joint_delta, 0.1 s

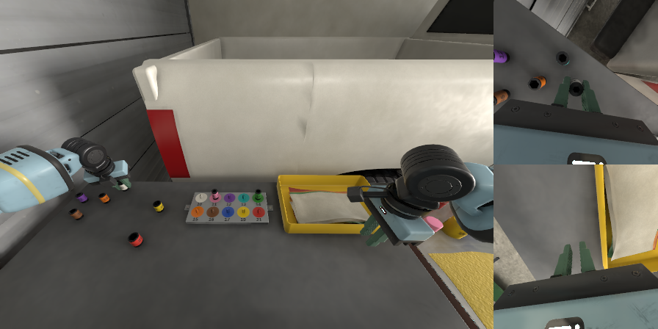R joints 95 66 -64 129 87 -100 -30, 393 -296 128, -1 0 -100, 100 0 -1, 15. L joints 102 55 -81 72 72 -70 40, 634 473 48, 29 11 -95, 36 -93 0, 22. Torso joints 400. Base. Head 0 40. Camera 201 0 515, 77 0 -64, 0 -100 0

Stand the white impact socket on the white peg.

L544508485524516468508492 B500500500 E500500
